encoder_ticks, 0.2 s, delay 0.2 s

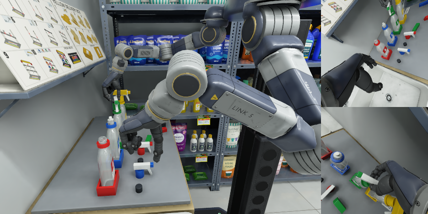R joints 38 72 -83 80 59 -72 33, 572 -165 289, -22 -2 -97, 96 16 -22, 13, tips 14 31 124, 25 59 125, 8 60 125, -10 43 56, -22 41 51. L joints 90 43 -72 110 66 -85 -31, 408 310 301, 0 0 -100, -81 59 0, 57, tips 15 -11 125, 24 -83 126, 6 -83 126, -10 -40 66, -21 -39 59. Torso joints 826. Base. Camera 384 679 563, -5 -93 -36, -100 5 -1
2481,2872,1100,2958,2721,1226,2422,13,14,31,124,25,59,125,8,60,125,-10,43,56,-22,41,51,3072,2533,1230,3301,2803,1077,1695,57,15,-11,125,24,-83,126,6,-83,126,-10,-40,66,-21,-39,59,826,0,0,2048

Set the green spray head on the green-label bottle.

2386,2861,1116,2939,2571,1005,3033,0,19,59,113,22,45,119,6,47,119,-10,43,56,-22,41,51,3072,2533,1230,3301,2803,1077,1695,57,15,-11,125,24,-83,126,6,-83,125,-10,-40,66,-21,-39,60,826,0,0,2048
